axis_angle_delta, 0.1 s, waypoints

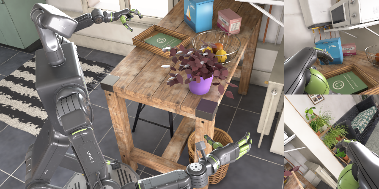R 559 -401 118, 44 87 -23, 90 -42 12, 96, tips 15 -27 114, 21 121 114, 4 121 116, -12 122 112, -29 119 91. L 458 474 200, 63 -28 -72, -76 -41 -51, 80, tips 15 1 124, 23 -94 125, 7 -94 125, -10 -40 66, -21 -40 59. Camera 139 -993 949, 15 74 -66, 95 -28 -10

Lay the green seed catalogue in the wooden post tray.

done
